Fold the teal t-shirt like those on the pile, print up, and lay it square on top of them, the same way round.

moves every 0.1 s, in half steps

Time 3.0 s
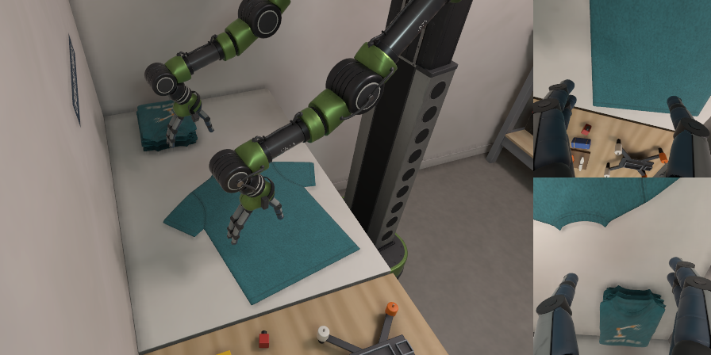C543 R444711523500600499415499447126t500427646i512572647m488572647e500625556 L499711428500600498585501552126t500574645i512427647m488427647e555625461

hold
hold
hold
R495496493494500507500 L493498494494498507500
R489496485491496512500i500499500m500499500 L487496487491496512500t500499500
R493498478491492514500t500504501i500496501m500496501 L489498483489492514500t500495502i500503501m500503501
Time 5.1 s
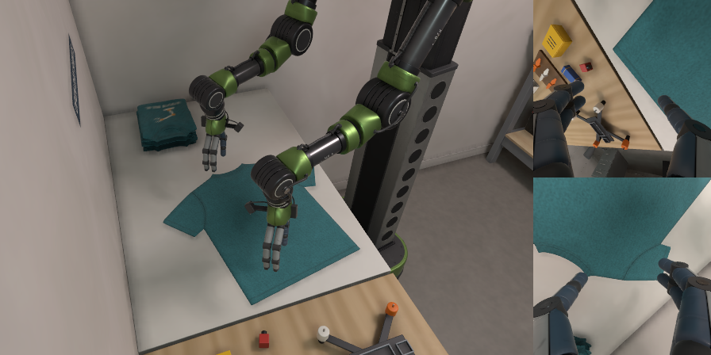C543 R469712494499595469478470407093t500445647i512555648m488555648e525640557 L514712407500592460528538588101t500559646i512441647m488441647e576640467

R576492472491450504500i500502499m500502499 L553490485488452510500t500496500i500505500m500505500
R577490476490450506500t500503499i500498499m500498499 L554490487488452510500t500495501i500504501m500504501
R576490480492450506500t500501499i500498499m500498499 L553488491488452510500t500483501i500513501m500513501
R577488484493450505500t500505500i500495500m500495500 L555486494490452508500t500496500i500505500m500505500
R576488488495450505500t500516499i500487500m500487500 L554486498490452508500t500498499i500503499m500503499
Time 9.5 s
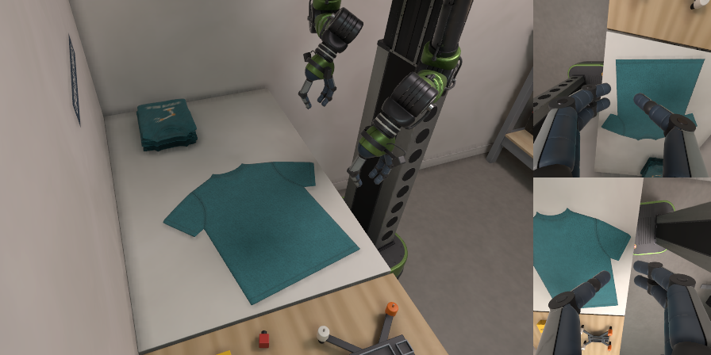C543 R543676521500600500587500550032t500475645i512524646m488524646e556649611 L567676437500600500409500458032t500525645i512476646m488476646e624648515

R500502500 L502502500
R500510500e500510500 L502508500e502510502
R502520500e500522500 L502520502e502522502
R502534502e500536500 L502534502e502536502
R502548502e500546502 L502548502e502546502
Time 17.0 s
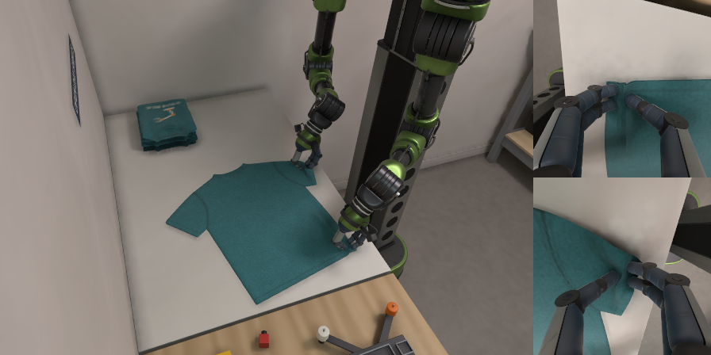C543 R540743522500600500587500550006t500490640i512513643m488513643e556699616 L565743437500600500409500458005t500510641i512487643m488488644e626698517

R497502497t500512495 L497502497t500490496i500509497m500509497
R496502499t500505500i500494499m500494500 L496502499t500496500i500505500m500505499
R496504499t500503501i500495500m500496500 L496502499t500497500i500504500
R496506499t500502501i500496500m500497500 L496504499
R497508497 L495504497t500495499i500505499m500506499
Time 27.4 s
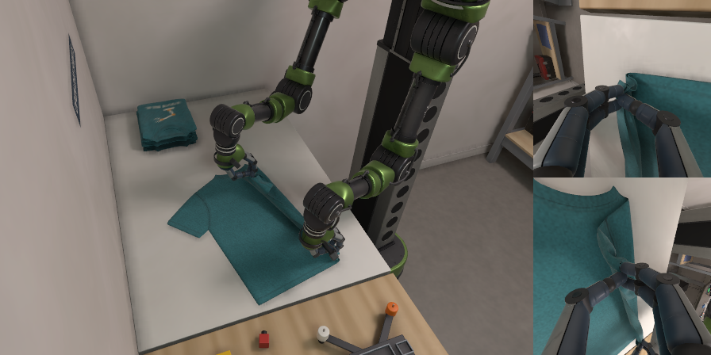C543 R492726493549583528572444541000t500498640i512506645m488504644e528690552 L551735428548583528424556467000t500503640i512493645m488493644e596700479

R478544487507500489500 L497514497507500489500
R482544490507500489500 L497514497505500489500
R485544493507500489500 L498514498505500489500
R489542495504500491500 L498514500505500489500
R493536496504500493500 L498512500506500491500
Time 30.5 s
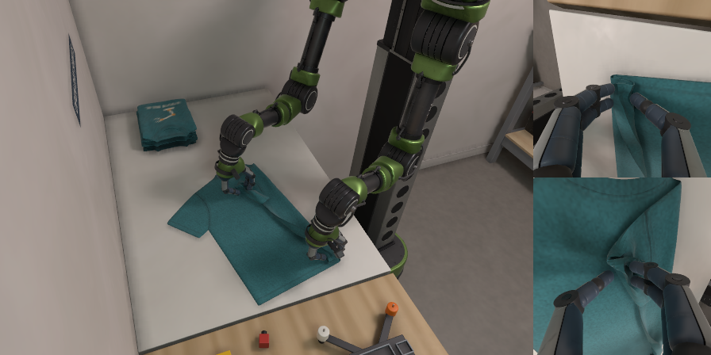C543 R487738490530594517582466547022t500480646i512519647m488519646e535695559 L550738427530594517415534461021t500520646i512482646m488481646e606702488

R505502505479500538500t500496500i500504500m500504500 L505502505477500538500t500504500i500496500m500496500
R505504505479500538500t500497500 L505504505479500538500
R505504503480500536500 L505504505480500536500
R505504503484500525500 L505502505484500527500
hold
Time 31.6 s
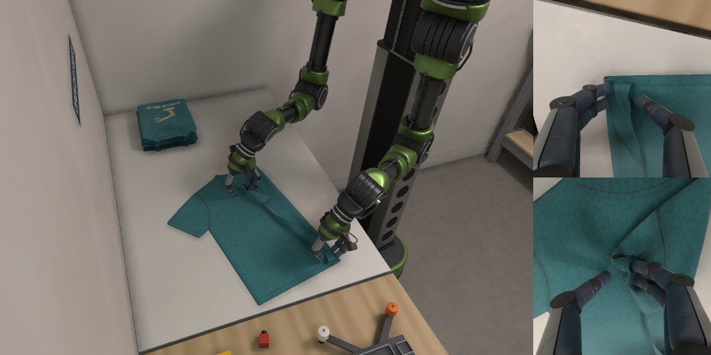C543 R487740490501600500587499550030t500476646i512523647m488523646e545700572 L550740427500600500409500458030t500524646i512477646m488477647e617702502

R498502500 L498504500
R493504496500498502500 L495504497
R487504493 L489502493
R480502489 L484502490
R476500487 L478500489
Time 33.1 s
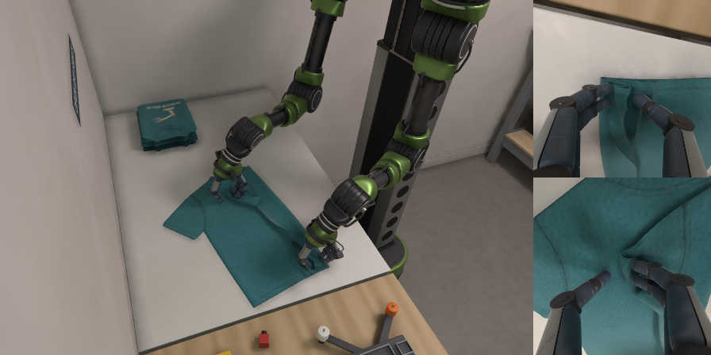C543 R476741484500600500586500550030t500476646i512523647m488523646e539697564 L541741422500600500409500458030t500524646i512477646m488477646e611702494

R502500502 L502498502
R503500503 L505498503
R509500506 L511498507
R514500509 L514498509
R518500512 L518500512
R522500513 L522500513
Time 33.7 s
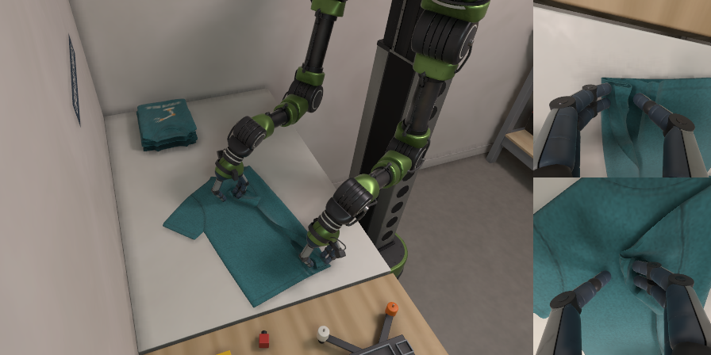C543 R478741484500600500586500550030t500476646i512522647m488523646e540698565 L542741422500600500409500458030t500524646i512477646m488477646e613702495

R522500513 L523500515
R522500513500502500500 L523498515
R521500515i500501500 L522498513
R521500515 L522500513
R521500515 L522500513
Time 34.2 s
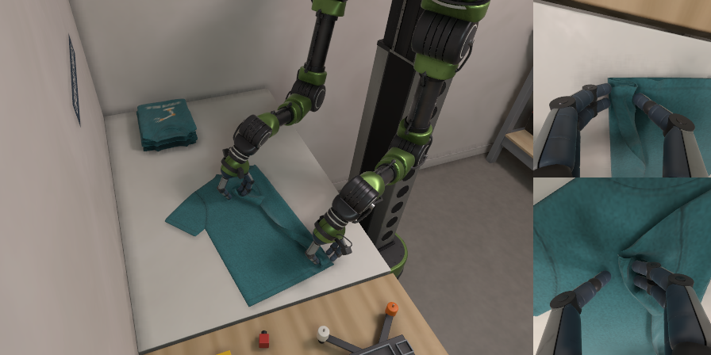C543 R482741487500600500587500550030t500476646i512522646m488523646e543699568 L547741425500600500409500458030t500524646i512477646m488477646e615702499

R518498512498500500500i500502501 L520498513
R516500510 L516498512
R511500507 L512498509
R507500504
R503500503
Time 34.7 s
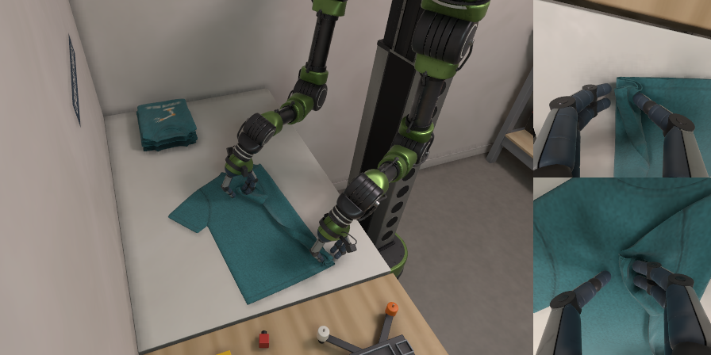C543 R485741489500600499587501550030t500476646i512523647m488523646e545700570 L550741427500600500409500458030t500524646i512477646m488477646e617702502

hold
Ri500502500
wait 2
L500494502t500497499i500501500m500501500
L500488502t500493498i500504499m500505499
L500482502t500498500i500501500m500501500
L502480502t500492497i500507498m500507498
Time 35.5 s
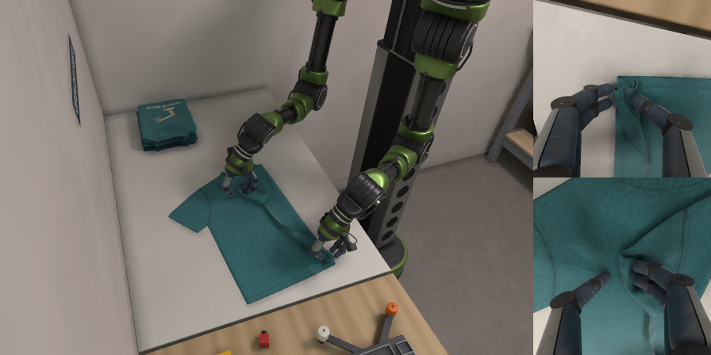C543 R485741489500600499587500550030t500476646i512523646m488523646e545700571 L550739427500600500409500458024t500520644i512479646m488479646e617702502

L503484503t500482493i500515495m500515495
L505488503t500472486i500523491m500523491
L505494503i500519492m500519492
L505500503t500489495i500511496m500511496
L503506503t500497501i500507499m500505500
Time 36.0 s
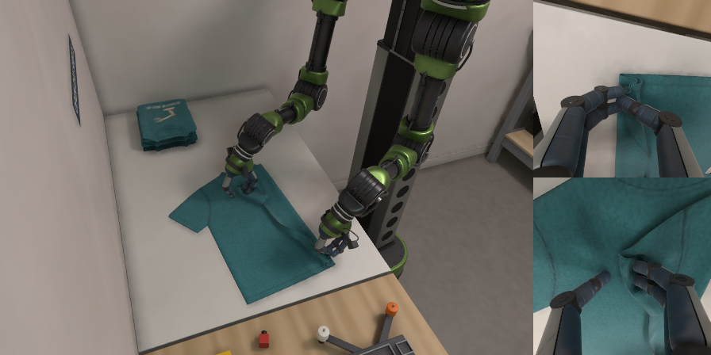C543 R485741489500600499587500550030t500476646i512523646m488523646e545700571 L550738427500600500409500458000t500501636i512494641m488496641e617702502

Ri500501501 L503512503t500501503i500503501m500501502
L502514502t500503503i500501501m500499502
L502512502t500503503i500499501m500498501
L502508502t500504503i500498501m500498501
Lt500505503i500498501m500497501
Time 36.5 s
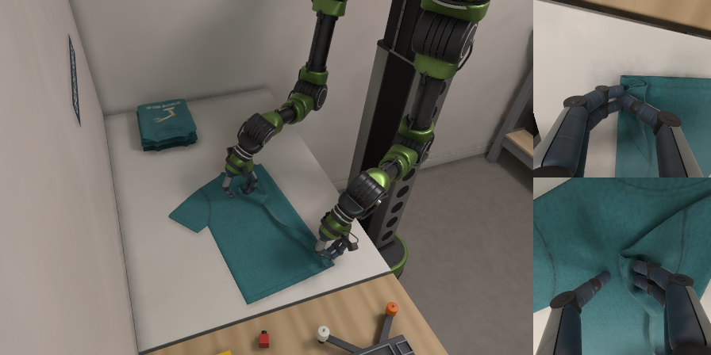C543 R485741489500600499587500550030t500476646i512523647m488523646e545700571 L551740427500600500409500458000t500505641i512493644m488493644e618702502

L502502502t500505503i500498502m500497502
Li500497502
Ri500502500 Lt500503501m500498501
Lt500508502i500493501m500494501
Lm500494501
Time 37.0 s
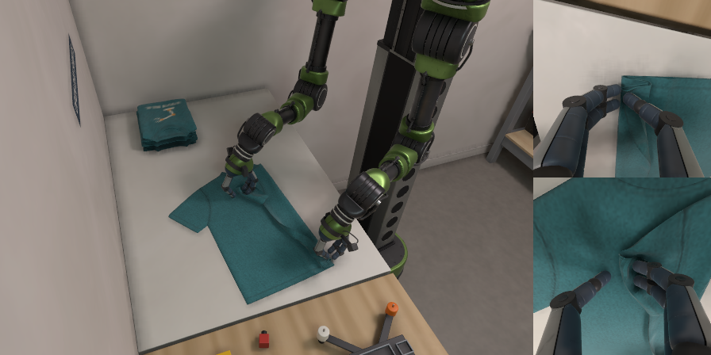C543 R485741489500600499587500550030t500476646i512523647m488523646e545700571 L551740427500600500409500458005t500512645i512489646m488489646e618702502

Lt500505501
hold
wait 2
R502494502 L502492502
R502488502 L502486502
R502476502 L500472500
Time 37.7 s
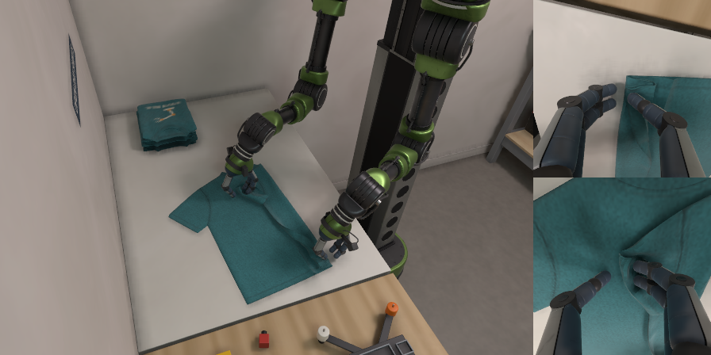C543 R485741489500600499587500550030t500476646i512523647m488523646e545700571 L551740427500600500409500458015t500516646i512484647m488485647e618702502

R500464500 L498460500
R492452498i500499500 L489448495
R483444494t500501500i500499500 L476444488t500502500i500498500m500498500
R468446487500502500500i500498500m500499500 L454448477500502500500
R453452479i500499500m500501500 L439458470
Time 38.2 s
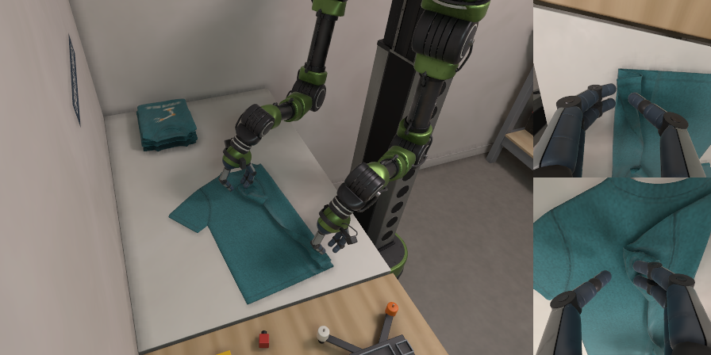C543 R483732488500600499587501549030t500476646i512523647m488523646e542699568 L547731426500600500409500458017t500518646i512483647m488484647e614702497

R443466473500504500500t500504499i500497499m500498500 L430474466
R439480472t500502500i500497500m500497500 L426484463500502500500
R437490472500504500500t500504499i500497500 L426492465
R436494473t500501500 L426496465500504500500
R433496471t500503500i500498500m500498500 L424498465
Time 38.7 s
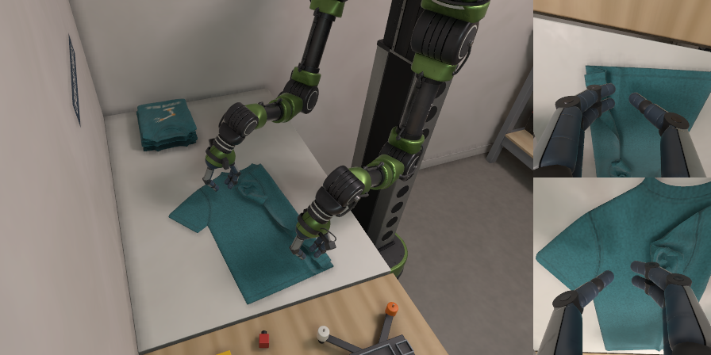C543 R470728482500600499588500547023t500480645i512520647m488520646e534694559 L533728418500600500409501459018t500518646i512482647m488483647e603702485

R431498470500502500500t500506498i500496499m500496499 L422498464
R429498468500504500500t500501500i500499500m500499500 L420496464500502502500
R429498468t500504499i500496499m500496499 L418496463
R431496468500504502500t500499501i500500501m500501500 L420496462500502502500
R431496468t500502500i500498500m500498500 L422498462
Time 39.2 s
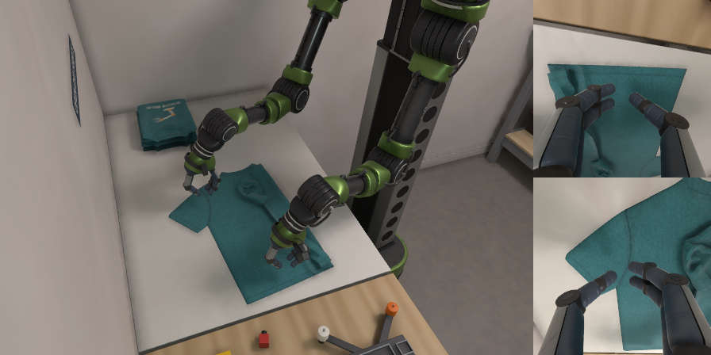C543 R456728475500600500589500546015t500484644i512516646m488517646e525688550 L517728410500600501408501461018t500518646i512482647m488483647e592698475

R433496469t500497501i500501500m500501501 L424498463498502502500
R435498469500502500500i500501500 L426498463
R437506472 L428504463498502502500
R441514472500504502500 L432512464
R450520477 L441520468500502500500
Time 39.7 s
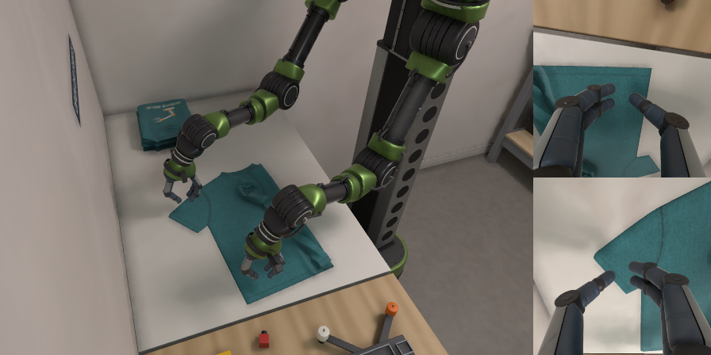C543 R443729469500600501590499544019t500482645i512517646m488518647e515678542 L502729403500600500408500462018t500518646i512482647m488483647e580693466

R459522481 L453522473
R472518488 L467518482
R481512494 L478512489
R490506498
hold
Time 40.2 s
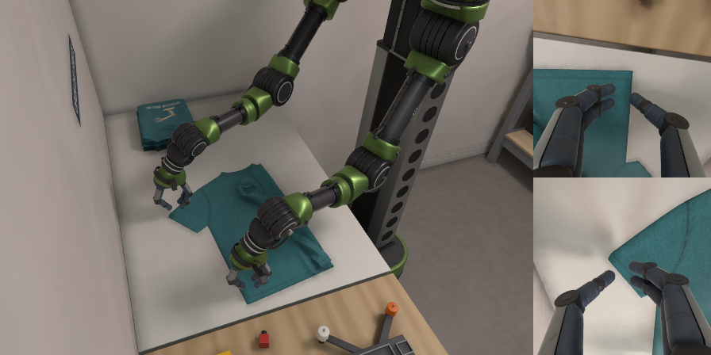C543 R437732466500600500590500543019t500482645i512517646m488518647e511673538 L495732398500600500407501463018t500518646i512482647m488483647e575689462

hold
hold
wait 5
R501504504 L502502502
R499510506 L502510502
R498520508498500498500 L502520502
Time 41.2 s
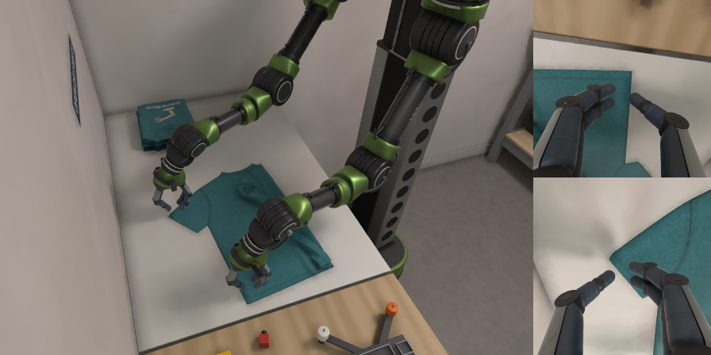C543 R437733465499600500590500543019t500482645i512517646m488518647e511672538 L494733398500600500407500463018t500518646i512482647m488483647e575689462

R496528507 L503528503498498502500
R496532509 L504532501
R496532509500498500500 L504534501
R498528508 L502528500
R499522506 L504522501
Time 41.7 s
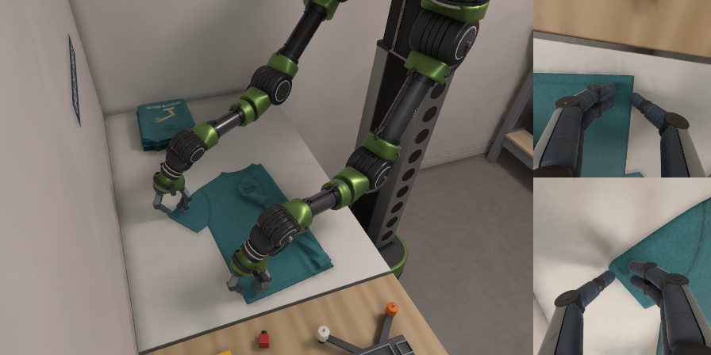C543 R436739467500600500590500544019t500482645i512517646m488518647e509672538 L495739398500600500408500462018t500518646i512482647m488483647e576690463

R499514506
L502506502
hold
hold
R502498502
hold
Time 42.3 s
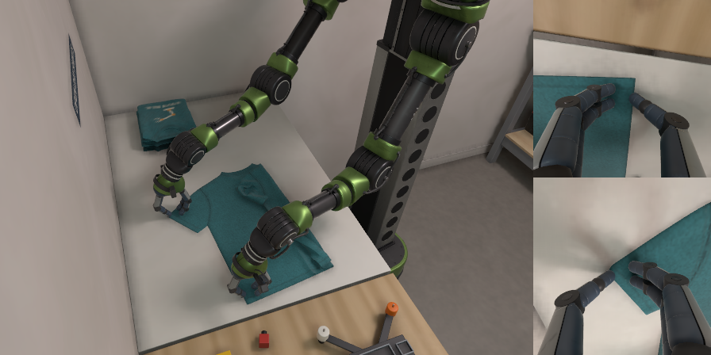C543 R435741467500600500590500544019t500482645i512517646m488518647e509672538 L495741398500600499408499462018t500518646i512482647m488483647e576690463

hold
R502500502 L502500500
R502504502 L502502500
R502506502 L502506502
R502506502 L502506502
R502506502 L502508502
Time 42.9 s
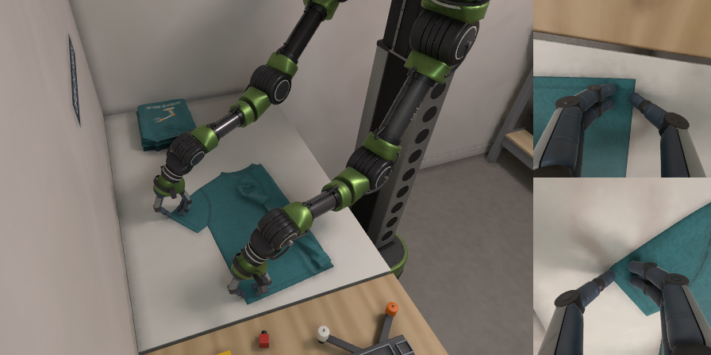C543 R435742467500600500590500544019t500482645i512517646m488518647e509671538 L495742398500600499408499462018t500518646i512482647m488483647e576690463

R503508503 L502508502
Lm500499500
R502506502 L500506502
hold
L500504502
Lm500499501
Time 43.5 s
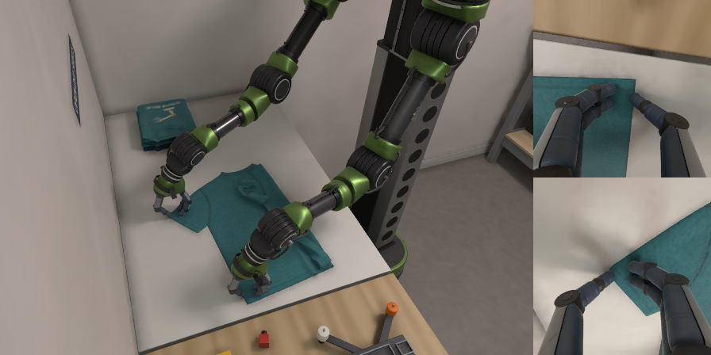C543 R435742467500600500590500544019t500482645i512517646m488518646e509671538 L495742398500600499408500462018t500518646i512483646m488483646e576690463

Rt500499501
Rm500500501
Ri500501501 Lm500499501
Rt500500501 Lt500499500
R505506503t500505498i500496499m500496499 L503504503t500495498i500503499m500503499
Rt500511496i500491497m500491497 Lt500489496i500507498m500507498
R507506506t500517492i500486495m500486495 L505504503t500483492i500513495m500513495
R507504506t500518491i500486494m500485494 L505502503t500478489i500517493m500517493
R507502506t500516492i500487495m500487495 L507502504t500482490i500516493m500516493
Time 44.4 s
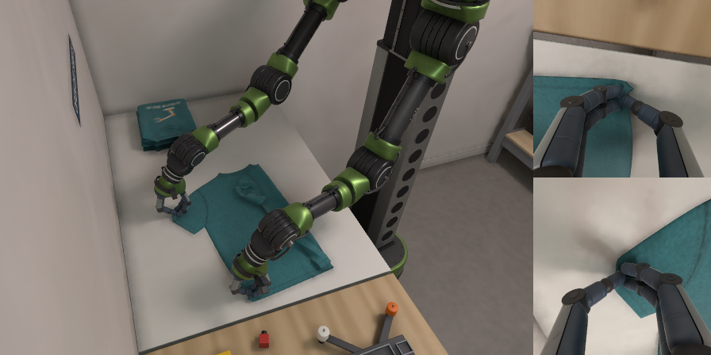C543 R436743467500600500590500544000t500496640i512507643m488507643e509672538 L495743398500600499408500462000t500505640i512491643m488492643e577690463

R507500506i500490496m500490496 L507500506t500485491i500514494m500514494
R507502506t500510495i500490496m500490496 L507502506t500484491i500515494m500515494
R507502506t500513493i500488495m500488495 L507502506
R507504506t500515492i500486494m500486494 L507504504t500483490i500515493m500515493
R507504506t500516491m500486493 Lt500482490i500515493
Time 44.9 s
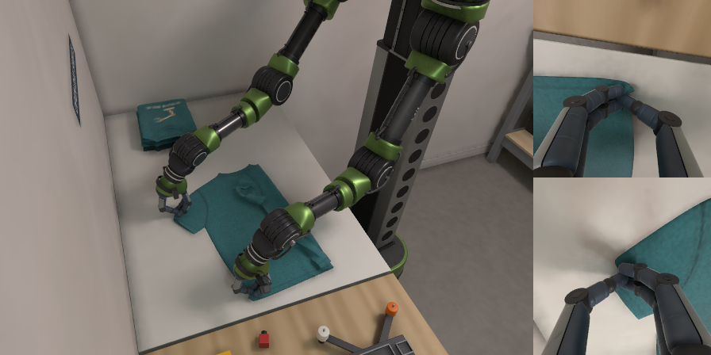C543 R437743468500600500590500544000t500500639i512503642m488503643e510673539 L496743399499600499408499462000t500504640i512494643m488494643e578691464

Ri500486493m500486493 L505504503m500515493
R505506503t500516490i500486493m500486493
R503506503 L503506503i500516492m500516492
Rt500517490 Lt500482489
hold
Ri500485493 L502504502
Rm500486493
hold
hold
Rm500485492
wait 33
Rt500518489
hold
hold
hold
hold
hold
Ri500485492
hold
hold
hold
hold
hold
hold
R503502503 L502502502502498500500
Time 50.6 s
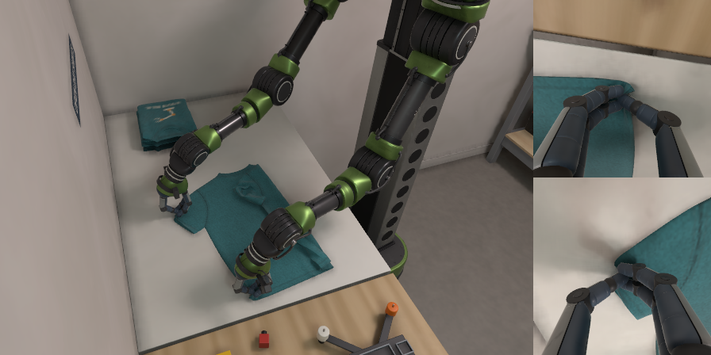C543 R437743468500600500590500544000t500500640i512502643m488502643e510673539 L497743399499600499408499462000t500503640i512494643m488494643e578691464

R503498503500502500500 L502500502
R503488503497502503500 L503496503502498502500
R503478503497500505500 L503492503499498506500
R507466506494500509500 L505486503496500509500
R511458507493500511500 L505480503493500511500
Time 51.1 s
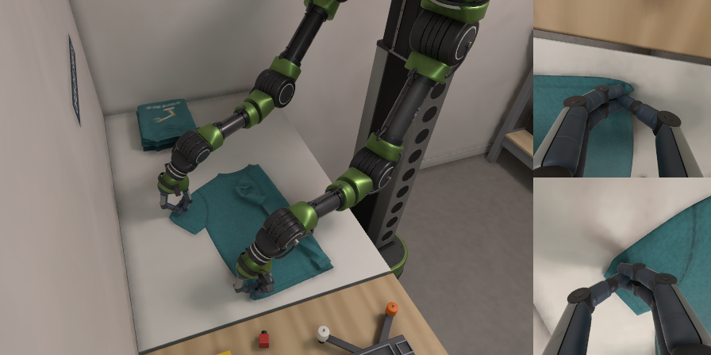C543 R438740468497600498590504544000t500502639i512502643m488502643e513676541 L497742399496600499408496461000t500503640i512494643m488494643e579692465

R516450510491500514500 L507474504491500512500
R516456510493500513500t500493506i500502504m500502504 L507476504491500512500
R510470508
Rt500494503i500502501m500502501
R502494502t500510495i500490495m500490495 L500496502500500502500t500482489
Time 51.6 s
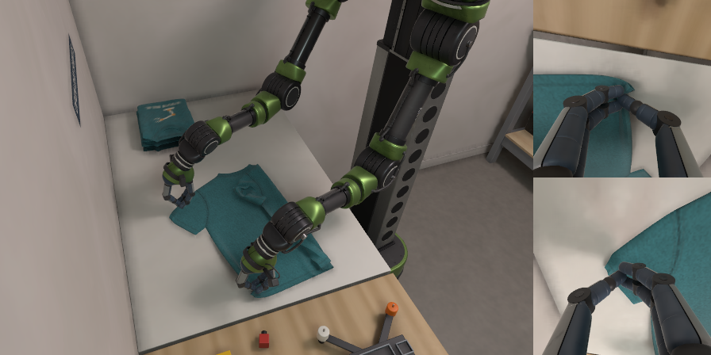C543 R440734469490599494589511543000t500498643i512504646m488504646e518682545 L498739399490599495409489461000t500503640i512494643m488494643e583694468

Rt500512494i500489494m500489494
Rt500505499i500494498m500494498 L502498502
Rt500498501i500499500m500499500
Rt500496501i500501500m500501500 L502498502
R500500500t500495501i500502500m500502500
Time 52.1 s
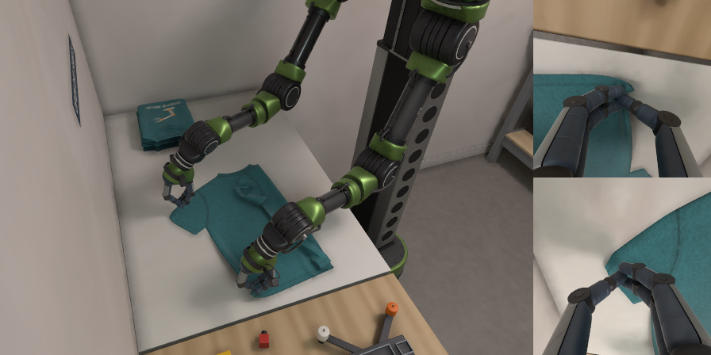C543 R440734469490599494589511543000t500498643i512504646m488504646e518682545 L498739399490599495409489461000t500503640i512494643m488494643e583694468

R500506500500500498500t500487502i500510501m500510501
R498508498503500497500t500491502i500505501m500505501
R499512496503500495500t500488502i500511501m500511501
R499514494503500495500t500497501i500503500m500504500
R499516494503500495500t500492500i500508500m500509500
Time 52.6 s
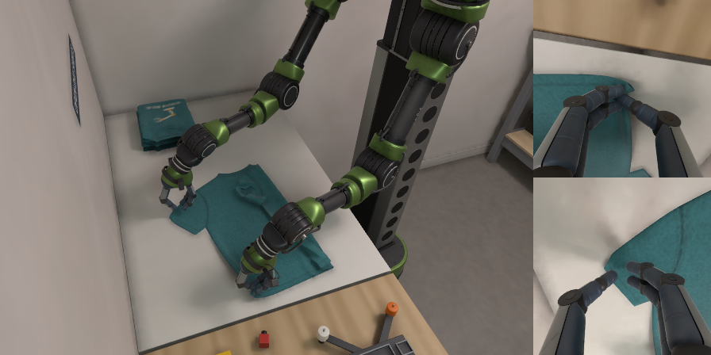C543 R439736468493600496590508544012t500485646i512514647m488514647e516680544 L498739399490599495409489461000t500503640i512494643m488494643e583694468

R499516494503500495500t500498500i500502500m500502500
R499514494503500495500t500493500i500507500m500507500
R499516494504500493500
R499516494504500493500t500496500
R499514496503500495500
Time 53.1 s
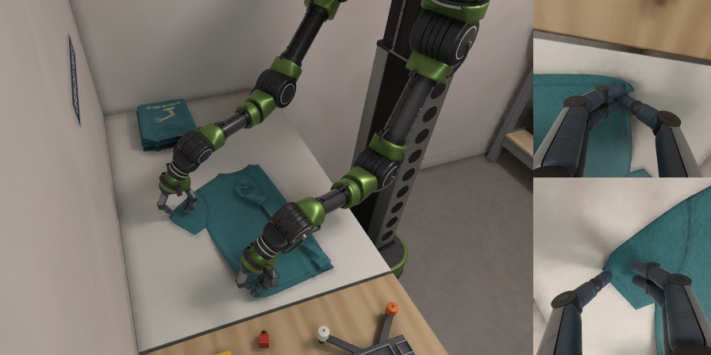C543 R439740466498600499590502544027t500477645i512521647m488521647e513676540 L498739399490599495409489461000t500503640i512494643m488494643e583694468

R500512498503500497500
R500506498501500496500
R500504500
hold
R500498502500500500500
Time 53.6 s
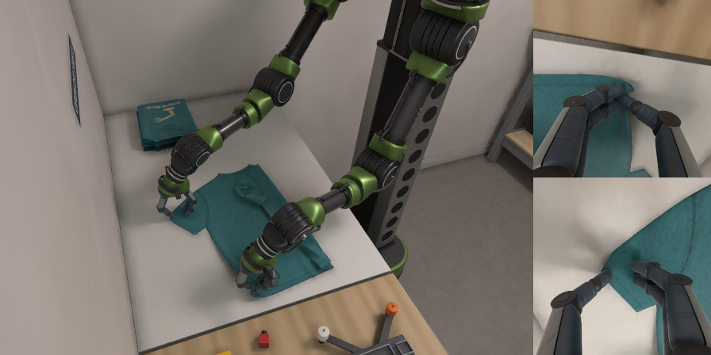C543 R439741466500600500590500544027t500477645i512521647m488522647e511673538 L498739399490599495409489461000t500503640i512494643m488494643e583694468

R502498502
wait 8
R501500504
R501504504
R501506504
R502506502
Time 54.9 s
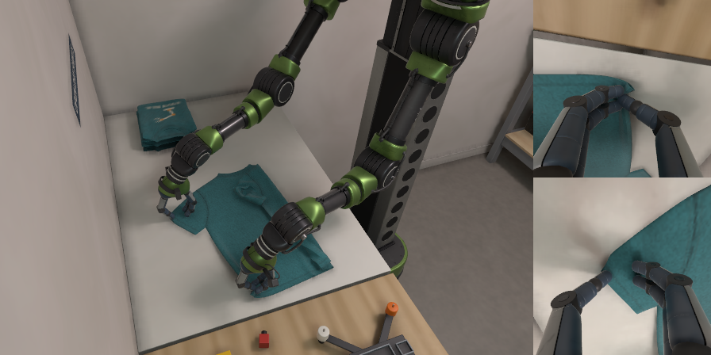C543 R439742466500600500590500544027t500477645i512521647m488522647e511673538 L498739399490599495409489461000t500503640i512494643m488494643e583694468

R502506502
R502506502
hold
R502506502
Rm500499500
hold
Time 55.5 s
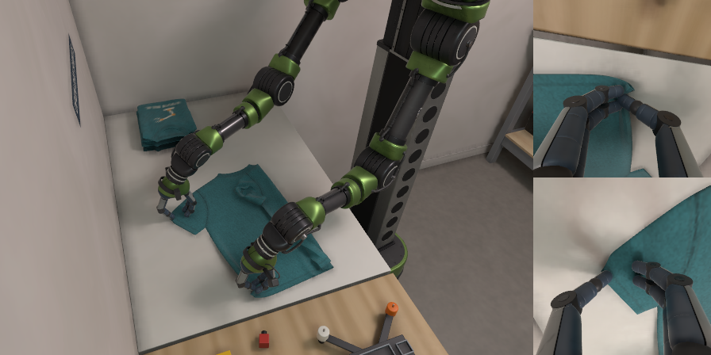C543 R439742466500600500590500544027t500478645i512521647m488521647e511673538 L498739399490599495409489461000t500503640i512494643m488494643e583694468

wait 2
Ri500499500
R503506505t500505499i500495499m500495499
R505506505t500511496i500491497m500491497
R507506506t500519493i500485495m500485495
R509504506t500521491i500483494m500483494
R507502506t500514494
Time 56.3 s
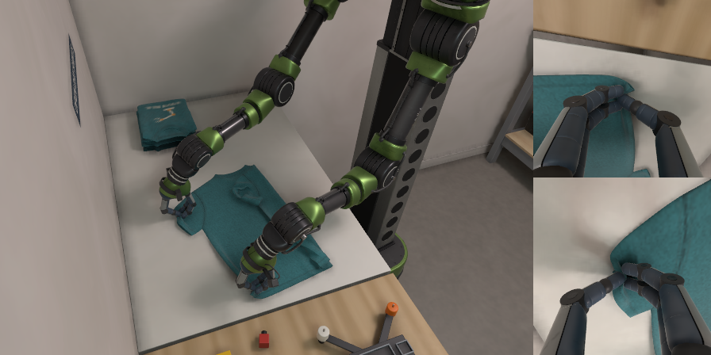C543 R439743466500600500590500544000t500495639i512508642m488508642e512674538 L498739399490599495409489461000t500503640i512494643m488494643e583694468

R507500506t500507498i500492498m500492498
R507502506t500504499i500495499m500495499
R507502506t500505499i500494499m500495499
R507504506
R507506506t500508497i500492498m500492498
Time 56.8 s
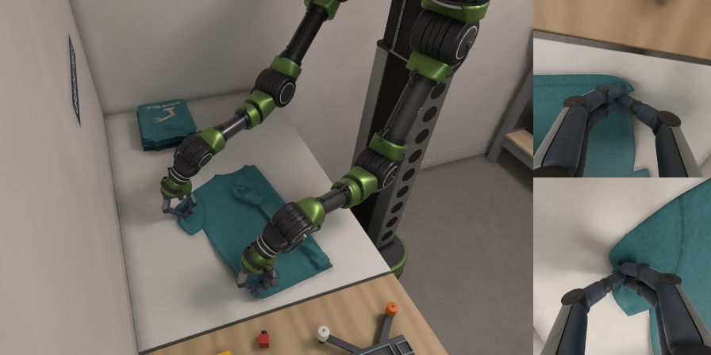C543 R440743466500600500590500544000t500495641i512507644m488507643e513675539 L498739399490599495409489461000t500503640i512494643m488494643e583694468

R509506506
R508506508t500512494i500489495m500489495
R508508508t500513494
R508506508t500517491i500486493m500486493
R509506506t500519489i500484492m500484492
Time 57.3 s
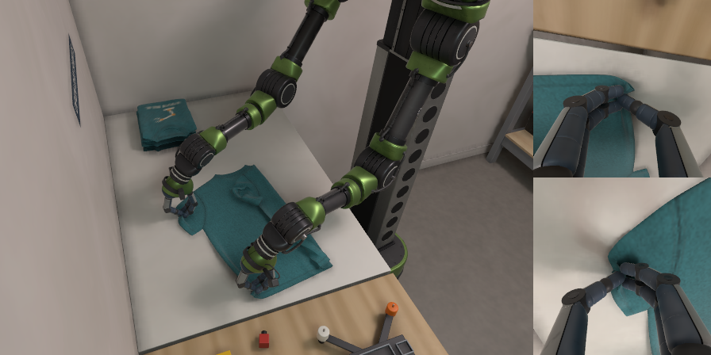C543 R441743467500600500590501544000t500495641i512506644m488506643e513676540 L498739399490599495409489461000t500503640i512494643m488494643e583694468

R509506506t500519489
hold
Ri500484492
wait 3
R505508505
hold
hold
R503506505 L500496500
R503502505 L500496500498500500500
